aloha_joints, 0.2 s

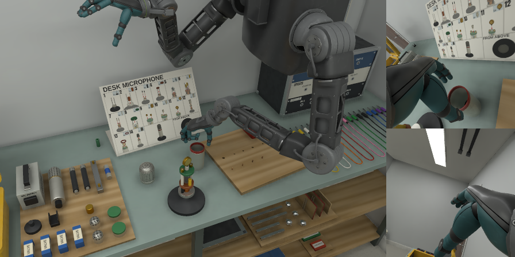R joints 36 15 -29 128 -6 -67 44, 583 -62 629, 76 30 -57, 61 -7 79, 96, tips 15 -12 123, 21 106 124, 4 106 125, -13 107 122. L joints 1 24 -62 118 -5 -63 29, 281 -39 135, 0 -1 -100, -77 64 -1, 74, tips 15 -2 124, 23 -91 125, 6 -92 125, -10 -40 66. Torso joints 602. Base. Camera 734 885 1009, -33 -71 -62, -91 41 2
[0.009, 0.427, -1.080, 2.067, -0.092, -1.103, 0.504, 0.77, 0.015, -0.002, 0.124, 0.023, -0.091, 0.125, 0.006, -0.092, 0.125, -0.010, -0.040, 0.066, 0.628, 0.261, -0.508, 2.226, -0.103, -1.170, 0.769, 1.00, 0.015, -0.012, 0.123, 0.021, 0.106, 0.124, 0.004, 0.106, 0.125, -0.013, 0.107, 0.122, 0.602, 0.000, 0.000, 0.000]

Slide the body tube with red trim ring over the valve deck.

[0.010, 0.427, -1.080, 2.067, -0.091, -1.102, 0.504, 0.86, 0.015, 0.004, 0.124, 0.023, -0.098, 0.125, 0.005, -0.096, 0.125, -0.010, -0.040, 0.081, 0.628, 0.261, -0.508, 2.225, -0.103, -1.170, 0.769, 1.00, 0.015, -0.012, 0.123, 0.021, 0.106, 0.124, 0.004, 0.106, 0.125, -0.013, 0.107, 0.122, 0.602, 0.000, 0.000, 0.000]
